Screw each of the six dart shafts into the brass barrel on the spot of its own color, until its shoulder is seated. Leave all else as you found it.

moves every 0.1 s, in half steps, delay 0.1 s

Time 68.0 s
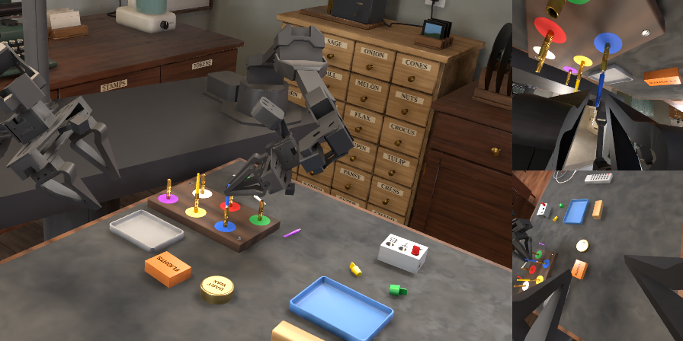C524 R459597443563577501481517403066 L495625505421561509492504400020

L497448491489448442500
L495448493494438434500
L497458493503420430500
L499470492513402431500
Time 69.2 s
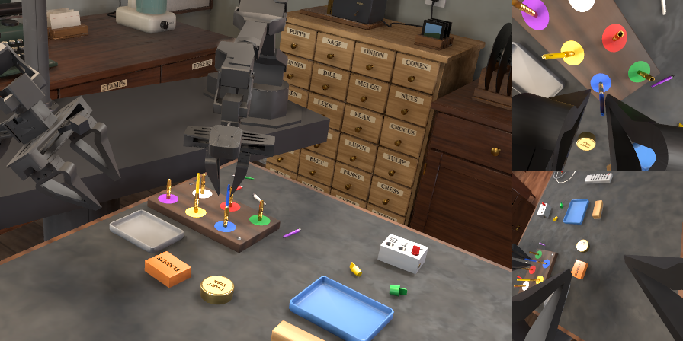C524 R459597443563577501481517403066 L496626505504600497600496509020

L503460492491366505500
L504454490485366504500
L504456490485366504500
L502456490485366504500
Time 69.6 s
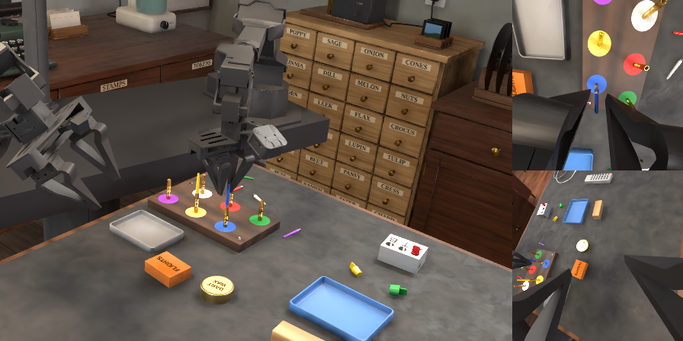C524 R459597443563577501481517403066 L496625505505600500563497578020

L502456490485368506500
L502458490483366505500
L504458490483366505500
L504456490483366505500
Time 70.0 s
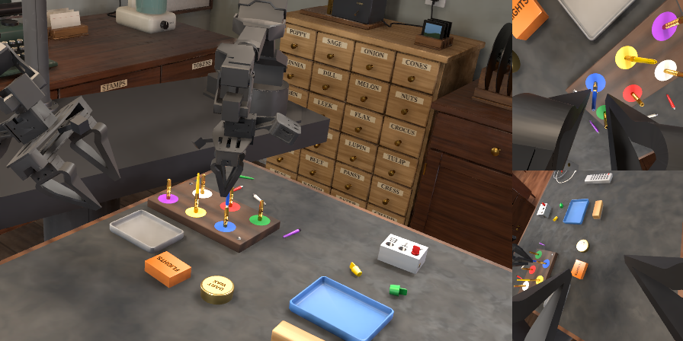C524 R459597443563577501481517403066 L496625505504600499488501599020

L502452490483366505500
L502452490483366505496
L501452492483366505500
L501452492485386506500
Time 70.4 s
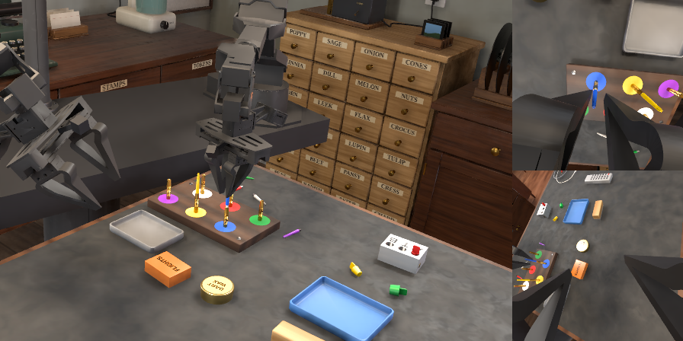C524 R459597443563577501481517403066 L496625505504600499420504560016

L501452492487430504500
hold
L501454492489492502500
hold
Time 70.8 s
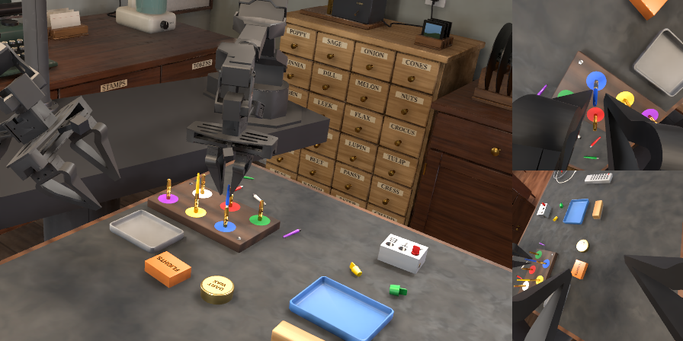C524 R459597443563577501481517403066 L496625505504600498403504524016

hold
hold
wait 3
L499454492492546499484
L499454492494594497500
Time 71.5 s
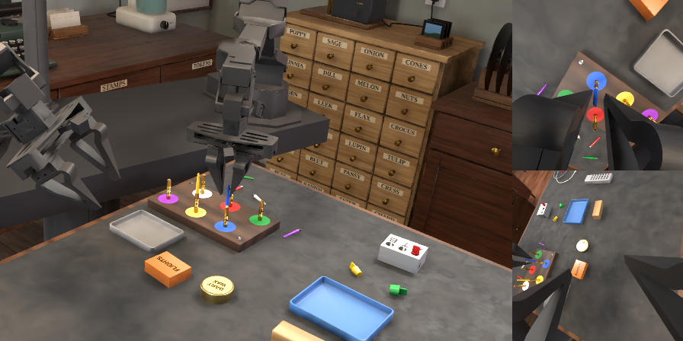C524 R459597443563577501481517403066 L497625504504600498403504524010

L493458495496634497500
L489462494499644496500
L489464494499644496500
L488464496499644496500
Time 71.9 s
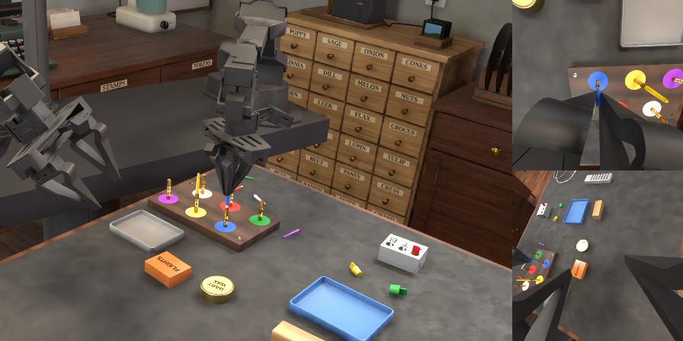C524 R459597443563577501481517403066 L497624504504600498445504584004

L488464496499646496500
L488464496499646496500
L488464496499644496500
L488464496499644496500
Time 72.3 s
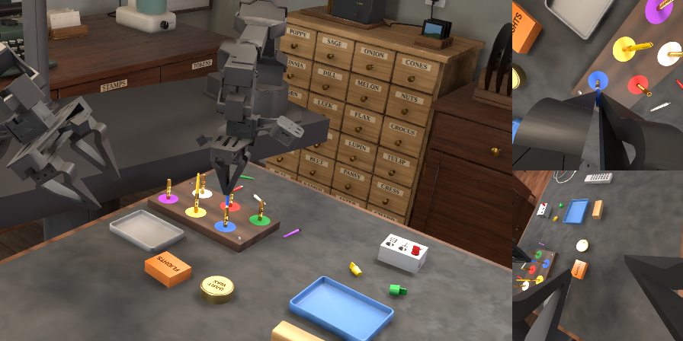C524 R459597443563577501481517403066 L497624504504600498528501596004

L488464498499644496500
L488462498499644496500
L490464500501644496500
L490464500501644496500
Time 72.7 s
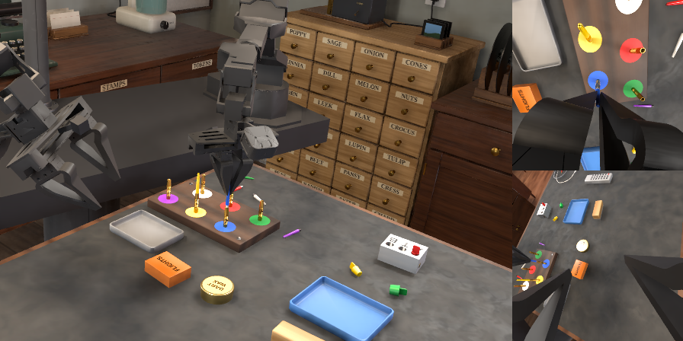C524 R459597443563577501481517403066 L497625504504600497591497542004

L492464501501644496500
L492464501501644496500
L492464501501644496500
L492464501501644496500
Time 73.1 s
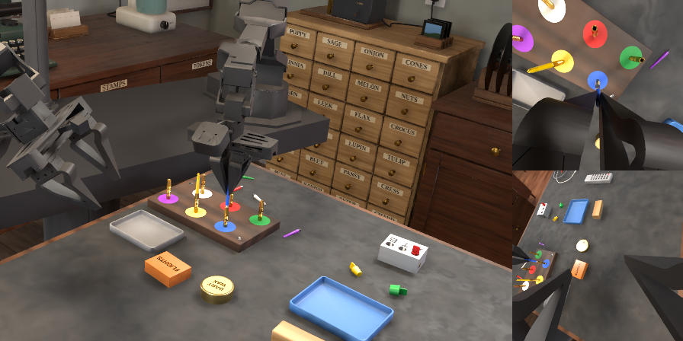C524 R459597443563577501481517403066 L497625504504600497591495458004

L492464501501644496500
L492464501499644496500
L492464501499644496500
L492464501499644496500
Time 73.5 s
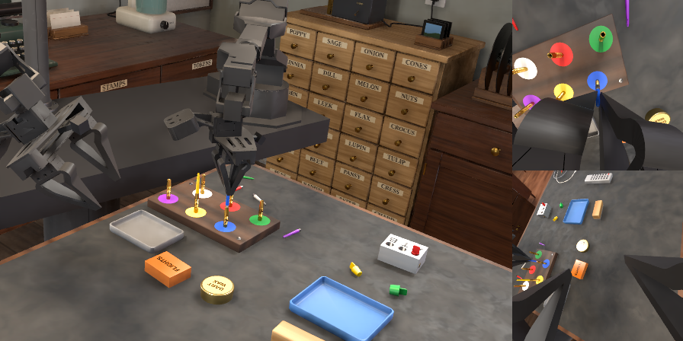C524 R459597443563577501481517403066 L497625504504600497527496404004

L492464499499644496500
L492466499501644496500
L492466497499642496500
L492466497499642496500
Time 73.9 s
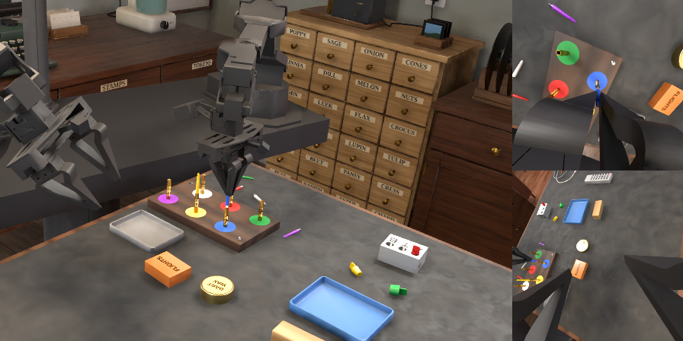C524 R459597443563577501481517403066 L497625504504600497445500417004

L492466497499642496500
L490464496499636496500
L490464496498596498500
L490464496496544499510
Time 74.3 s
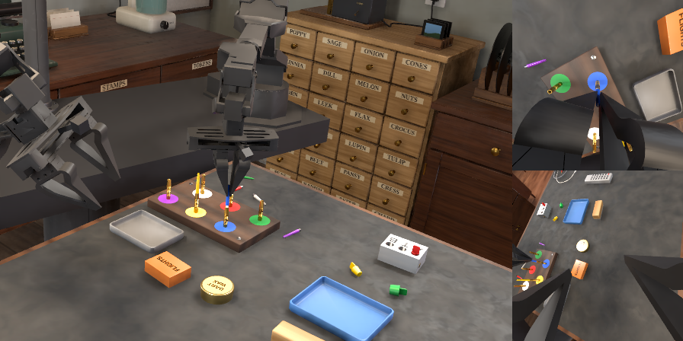C524 R459597443563577501481517403066 L497625504504600497401503484004

L490464496493470503500
L491466494489414504500
L493466493487374506500
L497466491487362506500
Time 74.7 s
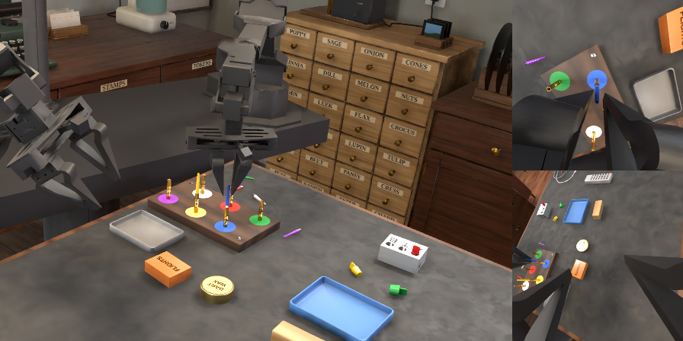C524 R459597443563577501481517403066 L496625505504600498407503464014

L497464493487360506500
L497464493487360506500
L497464491487358506500
L497464491487358506500
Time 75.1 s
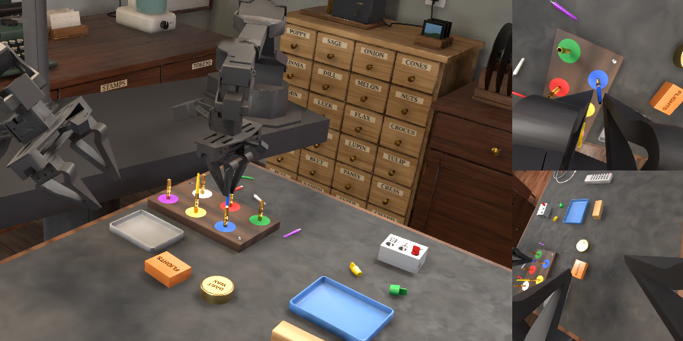C524 R459597443563577501481517403066 L496625505504600498465499406014

L497464493487358506500
L497464493487358506500
L497464493489360506500
L497464493489360506500
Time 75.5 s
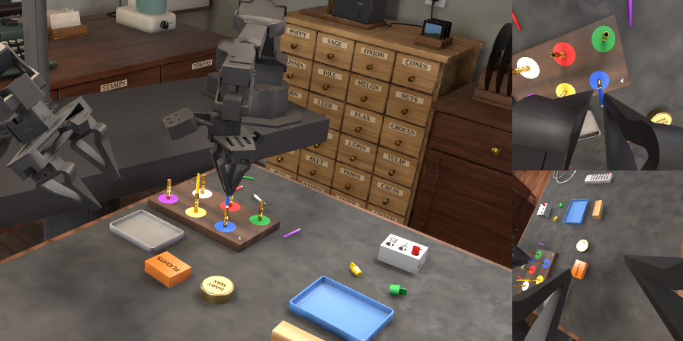C524 R459597443563577501481517403066 L496625505504600498548496412014

L499464494487360506500
L499466494487358506500
L499466494487358506500
L499466494487358506500
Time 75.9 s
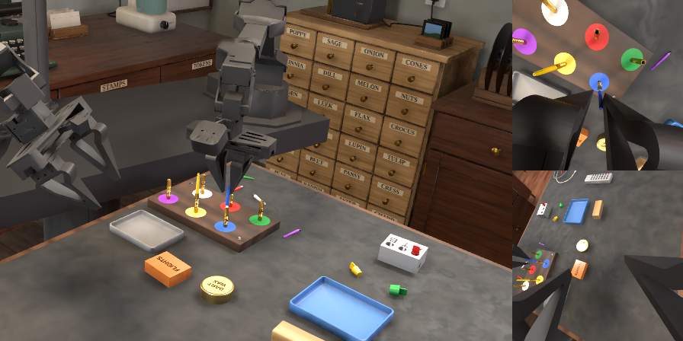C524 R459597443563577501481517403066 L496624505504600498597496478014

L499466494487358506500
L497466493487358506500
L497466493487360506500
L497466493487360506500
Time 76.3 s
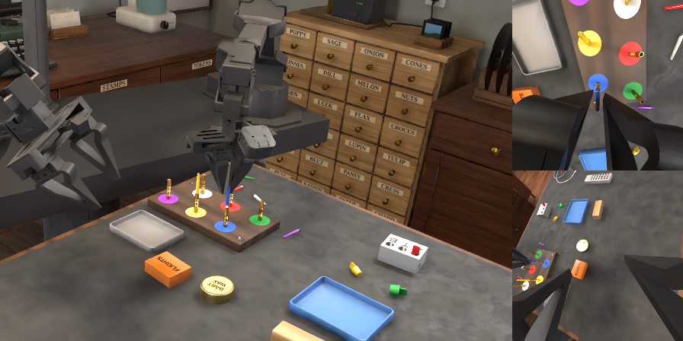C524 R459597443563577501481517403066 L496624505504600498580498559014

L497466493487360506500
L497466493487358506500
L497466493487358506500
L497466493487360506500
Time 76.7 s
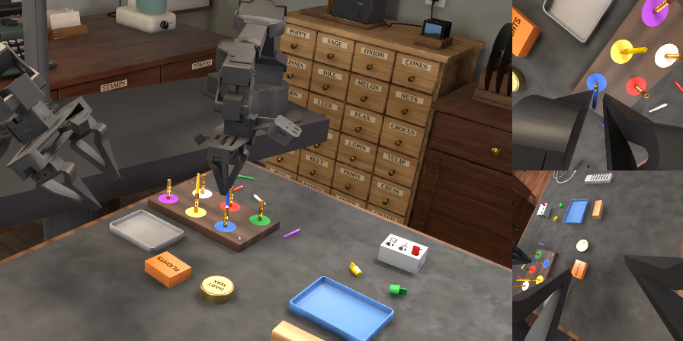C524 R459597443563577501481517403066 L496624505504600498508502600014

L497466493487360506500
L497464493487360506500
L497464495487358506500
L497464495487366506500
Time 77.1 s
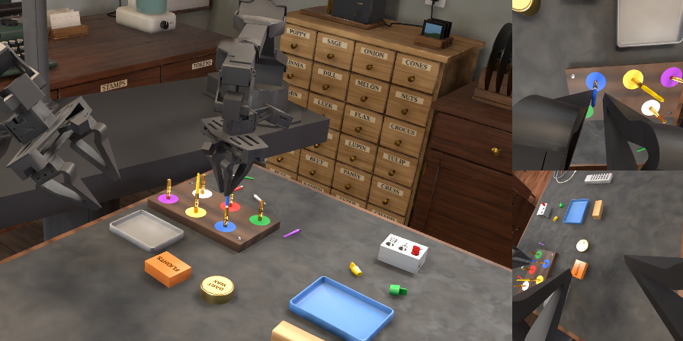C524 R459597443563577501481517403066 L496624505504600498431504572014

L497464493489406504500
L497462493491452503500
hold
hold
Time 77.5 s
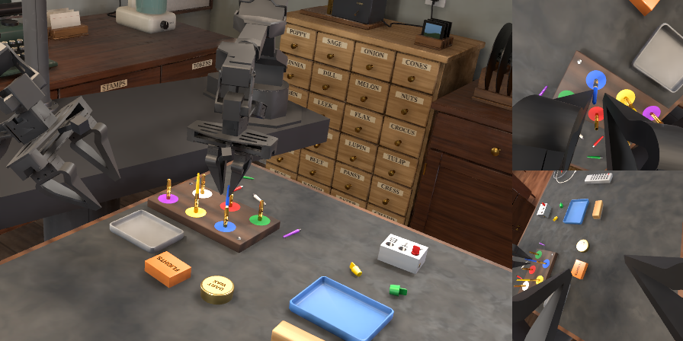C524 R459597443563577501481517403066 L496625505504600498404504528014

L502476490493500503500
L504488488497500504500
L506490487
L506492491498506502487
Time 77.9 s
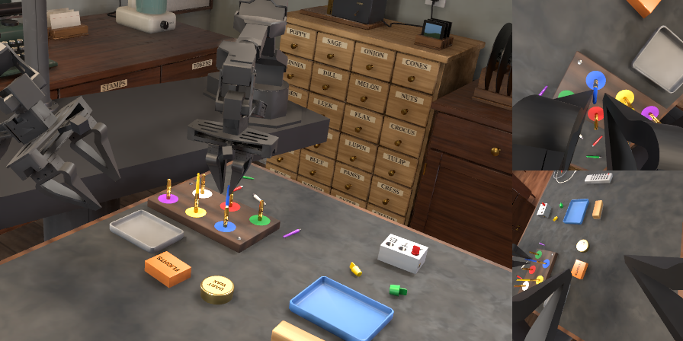C524 R459597443563577501481517403066 L496624505503600498404504528014

L503486492498546500500
L499482492498592500500
L499476492498628498500
L497470491496640497500
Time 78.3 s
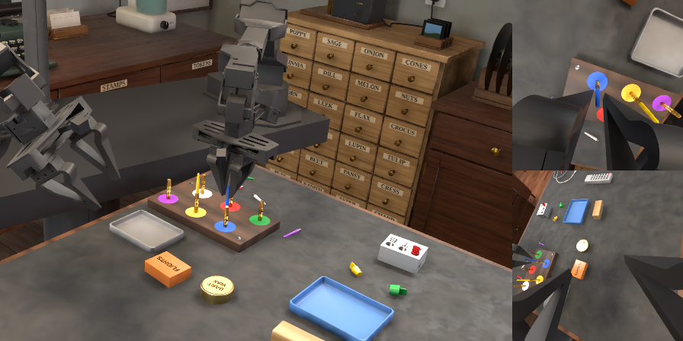C524 R459597443563577501481517403066 L497625504503600499418503557014

L497470491496642497500
L497470491496642497500
L497472491498642498500
L495472493498642498500
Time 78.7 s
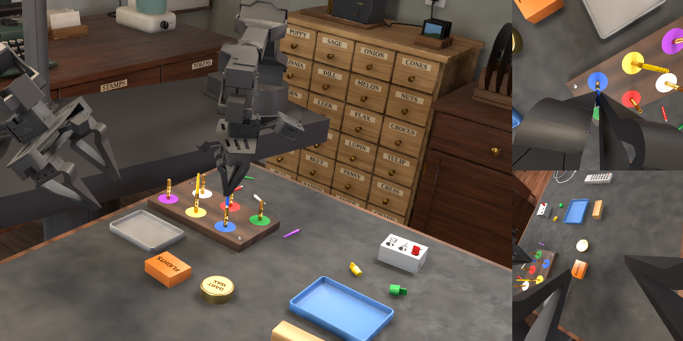C524 R459597443563577501481517403066 L497625504503600499489502599004

L495472491498642498500
L495472491498642498500
L495470491498642498500
L495470491496642497500
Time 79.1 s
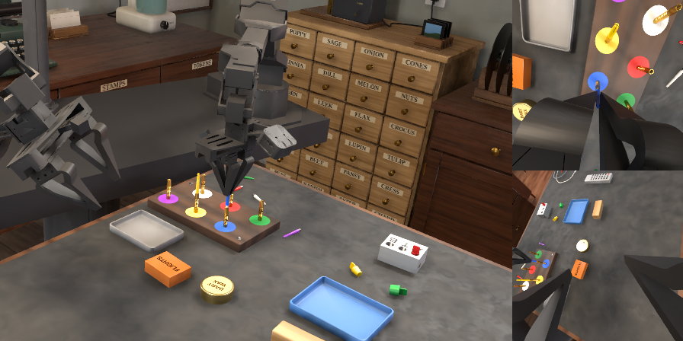C524 R459597443563577501481517403066 L497625504503600499568499574004

L497470491496642497500
L497470491496642497500
L497470491496642497500
L497468491496642497500
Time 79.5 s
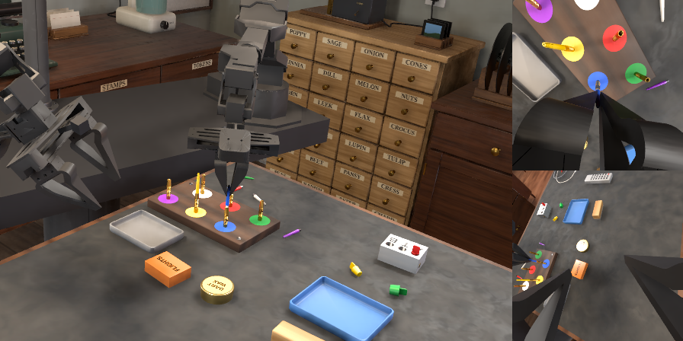C524 R459597443563577501481517403066 L497625504503600499600497497004

L497468491496642497500
L497470493496642497500
L497470493496642497500
L497470493496642497500
